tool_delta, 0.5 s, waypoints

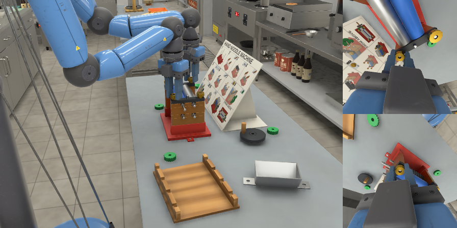R -6 438 1093, 0 100 0, -81 0 58, 26. L 60 437 1257, 0 100 0, -81 0 58, 26. Base. Camera 600, -2 42 91, 100 4 0

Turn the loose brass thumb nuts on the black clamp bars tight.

R500500500500500511515 L499501500500500512515 B500500500
